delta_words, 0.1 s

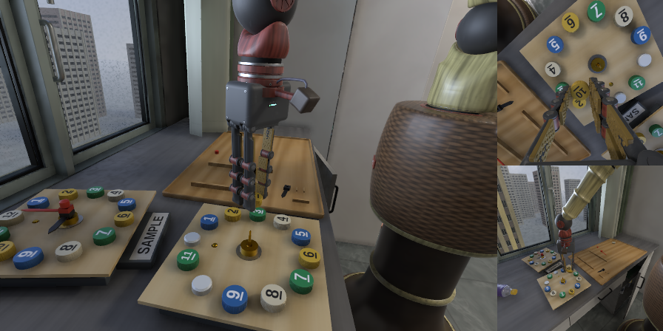R 19 206 375, 1 100 1, -69 1 -72, 31. Base. Camera 334, 2 39 92, 100 -5 0

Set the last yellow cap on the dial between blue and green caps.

R left 27 up 5 near 50 tipnear 1 cw 3 close 3
